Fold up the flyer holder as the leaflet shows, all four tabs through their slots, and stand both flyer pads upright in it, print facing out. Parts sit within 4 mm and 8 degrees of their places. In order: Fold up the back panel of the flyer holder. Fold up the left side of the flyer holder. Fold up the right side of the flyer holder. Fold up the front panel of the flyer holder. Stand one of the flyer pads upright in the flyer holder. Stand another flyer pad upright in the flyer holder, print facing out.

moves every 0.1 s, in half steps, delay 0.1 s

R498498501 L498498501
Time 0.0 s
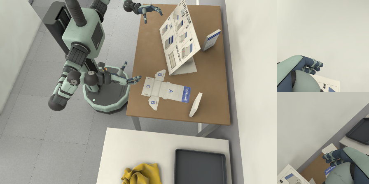C566 R479692366568513572567529431081t513490603i518589604m503590605r489590602e378718337 L508698458536511407412538471081t513510603i518411604m503411605r489410602e460691564

R498494501 L498494501
R497486503e500486500 L497484503e500488500
R497472503e500472500 L497472503e503474500
R498458504e500460500 L497460503e502460499
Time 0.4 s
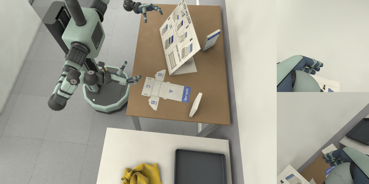C566 R479690366568513572567529431081t513490603i518589604m503590605r489590602e378717337 L508696458536511407412538471081t513510603i518411604m503411605r489410602e460689564

R497448503e504452499 L497448503e497450497
R498446501e504452499 L498446501e495448497
R498456501e503456500 L497454500e500456497
R498458501e500458500 L498458501e502458499
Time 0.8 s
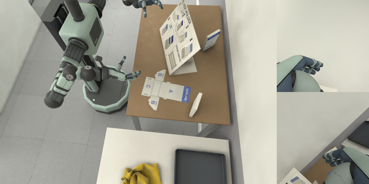C566 R479680366568513572567529431081t513490603i518589604m503590605r489590602e378707337 L508686458536511407412538471081t513510603i518411604m503411605r489410602e459679564

R498456501e500458500 L498458504e500458500
R497456503e500458500 L497458503e500458500
R497458503e500458500 L497458503e502460499
R497460503e500460500 L498458501e503460500
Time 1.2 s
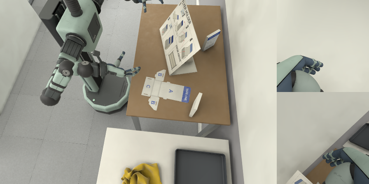C566 R479671366568513572567529431081t513490603i518589604m503590605r489590602e378698337 L508677458536512407412538471081t513510603i518411604m503411605r489410602e459670564

R498460501e500460500 L498458501e503460500
R498458501e500458500 L497458503e502458499
R497454503e502456499 L497456503e500458500
R498458504e500460500 L497460503e503462500
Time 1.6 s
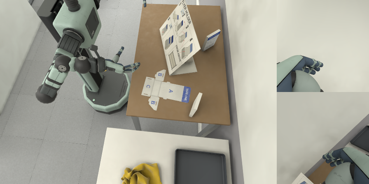C566 R480662366568513572567529431081t513490603i518589604m503590605r489590602e378689337 L508668458536512407412538471081t513510603i518411604m503411605r489410602e459661564

R498470504e497466500 L497470503e508472501
R497486503e497482500 L498486501
hold
hold
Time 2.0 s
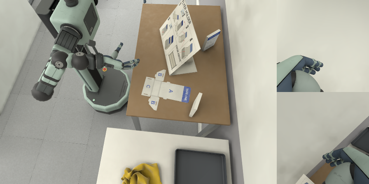C566 R479657367568513572567529431081t513490603i518589604m503590605r489590602e377682337 L508663458536512407412538471081t513510603i518411604m503411605r489410602e460655564

R498496501 L497496503
hold
hold
B505497496
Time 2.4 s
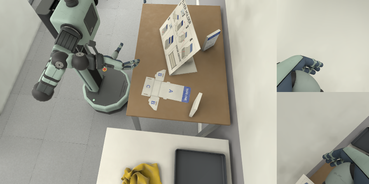C566 R479657366568513572567529431081t513490603i518589604m503590605r489590602e378682337 L508663458536512407412538471081t513510603i518411604m503411605r489410602e460655564

B515490487
B528480476
B538473467
B543470463
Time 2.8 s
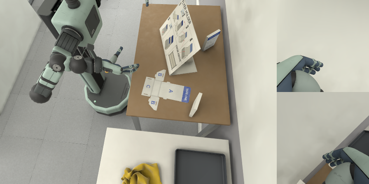C566 R480656357572513568563528428081t513490603i518589604m503590605r489590602e378682332 L512662447531511406411538475081t513510603i518411604m503411605r489410602e469655555

B543470462
B537474468
B527481477
B513490488
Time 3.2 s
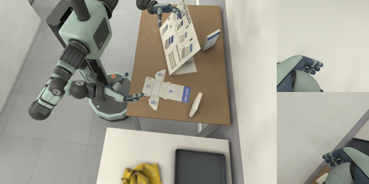C566 R484658327578513561555530422081t513490603i518589604m503590605r489590602e377682317 L526664414521512403408537485081t513510603i518411604m503411605r489410602e492655529

hold
hold
hold
hold
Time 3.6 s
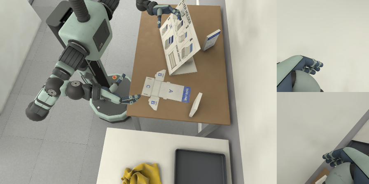C566 R481656328579513560555528421081t513490603i518589604m503590605r489590602e377682314 L524662413520511403409538485081t513510603i518411604m503411605r489410602e495655525

hold
hold
hold
hold
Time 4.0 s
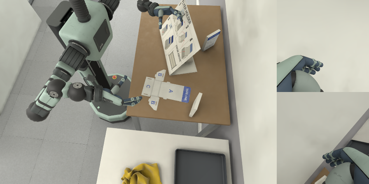C566 R483657325579513560554529421081t513490603i518589604m503590605r489590602e377682314 L525663411520512403408537486081t513510603i518411604m503411605r489410602e496655524

hold
hold
Lm500502500
Li498500500m500517498r500511501
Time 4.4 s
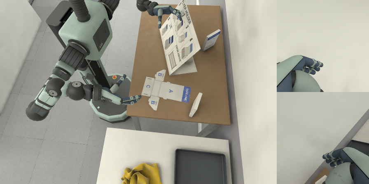C566 R482657326579513560554529421081t513490603i518589604m503590605r489590602e377682314 L525663412520511403408538486081t513510603i518411604m503411605r489410602e495655524

Li496500500m500540486r500539494
Li496500500m501548466r501552474
Li497500500m502535461r502542458
Lm502515471r502520460
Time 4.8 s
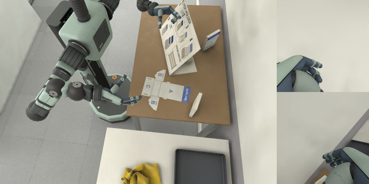C566 R482657326579513560554529421081t513490603i518589604m503590605r489590602e377682314 L525663412520512403408538486064t513510603i514411604m504456584r490456588e495655524

hold
Lm500500496
Lr500500497
Rm500498500 Lm500500499
Ri498500500m500483498r500489501
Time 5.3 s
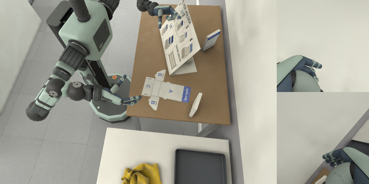C566 R482657326579513560554529421081t513490603i518589604m503590605r489590602e377682314 L525663412520512403408538486061t513511603i513411604m505463563r492466556e495655524

Ri496500500m500460486r500467495
Ri496500500m501452466r501448474
Ri497500500m502465461r502456458
Rm502485471r502477459
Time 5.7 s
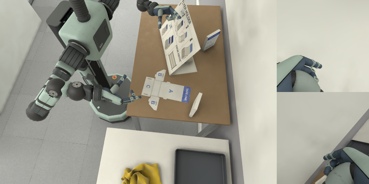C566 R482657326579513560554529421064t513490603i514589604m504544584r490546589e377682314 L525663412520512403408538486061t513511603i513411604m505463562r492466556e495655524

hold
Rm500499496r500500492
Rt500501500r500500497 Lt500499500
R500504503497500500500t500504501i500497501m500500499r500500499 L497504500503500497500t500496501i500503501
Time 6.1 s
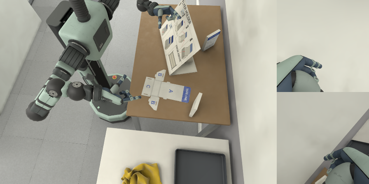C566 R482657326579513560554529421060t513489603i513589604m505536563r491534557e377682314 L525663412520512403408538486061t513511603i513411604m505463562r492466556e495655524

R504512505493500501500t500507501i500493501 L496514495506500495500t500493501i500507501
R510526505486498505500t500509498i500490497 L494528490511502488500t500491499i500510498
R515540505477496507500t500510494i500489493 L491542484517502480500t500490494i500511493
R519550507471494507500t500511488i500490488 L488554481521502476500t500489488i500510488
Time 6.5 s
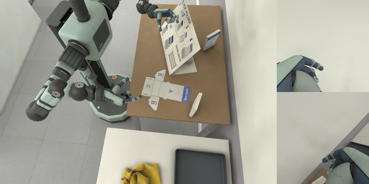C566 R484661326578519559555524420047t513498604i513579604m505536562r492534556e377683314 L524667410520516403411544489048t513502604i513421604m505463562r492466556e498658523

R522558507468494506500t500510488i500491489 L487560479523502475500t500490488i500509489
R522560507467492508500t500508496i500496499 L487560477524504473500t500493495i500501499
R521560508468492509500t499500499i499501499 L489558478524506473500t500490499i501509498m500500498r500500498
R521558508468490509500t500501498i500499498 L486558478524506473500t500500499i500501498m499500500r500501500e531558465
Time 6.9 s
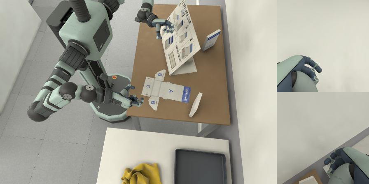C566 R489675327574538556558508419031t513510593i513570595m505536562r492534556e378683314 L522681405523529407421561500032t513491593i513429595m505463562r492466556e507671517

R522558510468488509500t500504498i500496499r500500499 L486560478524506473500t500500497i500502496m500500501r500501500e523552466
R524560509468488509500t501517495i502484496m500500498r500500498 L487562477526508475500t500502497i499498498m500500501r500500501e519538470
R522560507468488509500t500500499i500500499m499500500r500499500 L489562478526510475500
R522560510468486509500t500498499i500500498m500500501r500500501 L489560478526510475500
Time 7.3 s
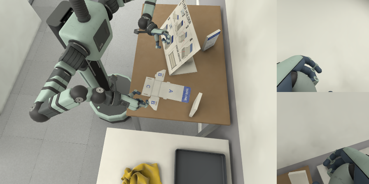C566 R494688328566556551565493424018t513518591i514561592m505537562r492534555e381682313 L520694400525542413434573516029t513489591i513433592m505463563r492467555e512682510

R522560510471486509500t500493500i499507500m500500501r500500501 L486562478527510476500
R524560509472486511500 L486562478527510476500
R524560506472484511500 L489562478526510478500
R524560509472482511500 L489560478526512478500
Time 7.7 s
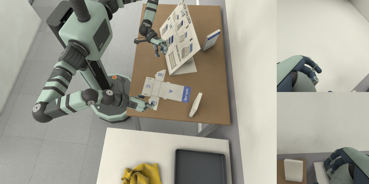C566 R499702330556571544573483434027t513512590i513567591m505537563r492534556e385680312 L518708395527554420449579536029t513489590i513433591m505463562r492466556e515685505

R525560510474482512500 L487560477527514479500
R527560513474482512500 L487560477527514479500
R533558519474482512500 L489560478528514481500
R543558531475482514500 L489562478527514482500
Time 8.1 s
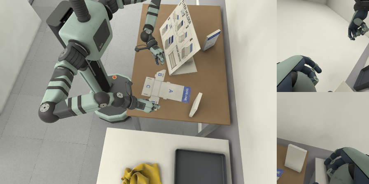C566 R505716331543583535583479449027t513512590i513567591m505537562r492534556e394678311 L516722389529564429466576555029t513489590i513433591m505463562r492466556e517686498

R553558542478480514500 L489560478527516482500e505496466
R559558549478480514500 L489562478527516482500
R562558555478480514500e609490518 L489560478528516483500
R563556556481480514500 L487560477528518483500
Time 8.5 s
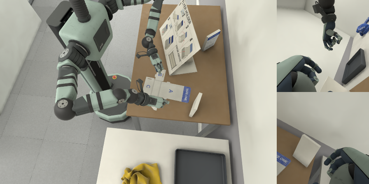C566 R516729340529592525592481466027t513512590i513567591m505537562r492534556e412673312 L514736384531574440484566573029t513489590i513433591m505463562r492466556e518685491

R562558555481480514500 L487558477528518483500
R563558554481480514500 L487560477528518486500
R563556554482478516500 L487558477528518486500
R562556555483478517500 L489558478528518486500
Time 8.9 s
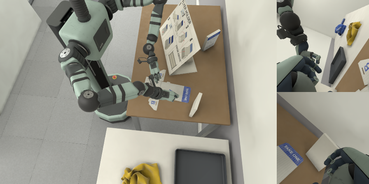C566 R530743351515598515598488483027t513512590i513567591m505537562r492534556e436672320 L512750379533581452501550586029t513489590i513433591m505463562r492466556e518683479

R562558555483478517500 L487560477529520488500e492502443
R561554551485480516500 L489556478526518490500
R555550547488482516500 L490552480525518492500
R540538537489486512500 L491542484520514493500
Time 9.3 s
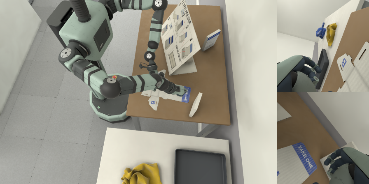C566 R543755362500600504600500499027t513512590i513567591m505537562r492534556e457675336 L510763374534587464518531593029t513489590i513433591m505463562r492466556e517682467

R524524524492490507500 L491528489513510494500
R512510514495494504500 L493512495
L496502498
L498498501500500500500
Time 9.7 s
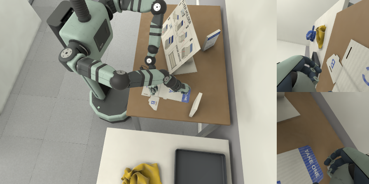C566 R548760366494600499600506506027t513512590i513567591m505537562r492534556e466679347 L509768372535589470525523594029t513489590i513433591m505463562r492466556e515683460

R497500500
hold
hold
hold
R496496501 L496498501
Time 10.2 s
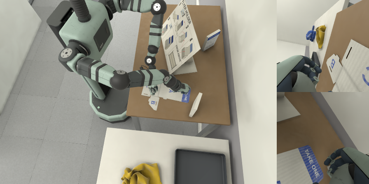C566 R548760366494600499600506506027t513512590i513567591m505537562r492534556e466680347 L509768372535589470525522594029t513489590i513433591m505463562r492466556e515683460

hold
hold
hold
R502506499 L497504500
R506514495500502500500 L494512500
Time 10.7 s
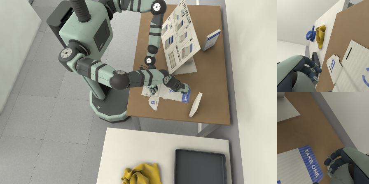C566 R548760366494600499600506506027t513512590i513567591m505537562r492534556e466679347 L509768372535589470525523594029t513489590i513433591m505463562r492466556e515683460

R513526491 L490520501
R519536486500502500500 L490524501502502499500
R522542483500502500500 L493524501
R522538486502502499500 L493522501
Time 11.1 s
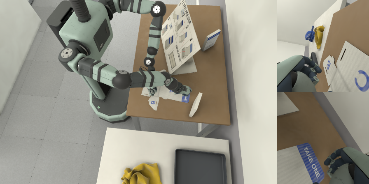C566 R551766364493600500600507504027t513512590i513567591m505537562r492534556e468685350 L507772372535589470525522594029t513489590i513433591m505463562r492466556e515686458

R515528490 L496516501
R508516493499502498500 L496512501
L493506501
R497500500 L490506501
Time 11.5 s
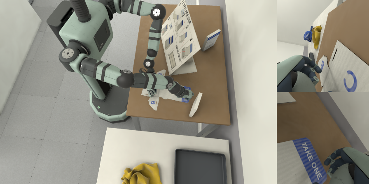C566 R555772361494600500600506503027t513512590i513567591m505537562r492534556e470692355 L507776372535589470526522594029t513489590i513433591m505463562r492466556e514688457

R497500500 L485504498
R497502500 L479504497t503500500
R497504500 L476504497
R496506501 L477504499t504500500
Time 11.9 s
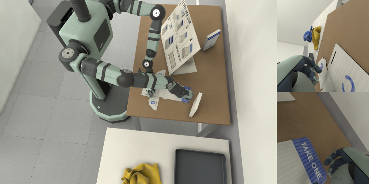C566 R556773361494600500600506503027t513512590i513567591m505537562r492534556e470692356 L504776371535589470526522594028t510488590i513433591m505463562r492466556e514689456

R496510501 L483502499t505500501
R497514500 L489502499
R497514500 L492502499t505501501
R496512501
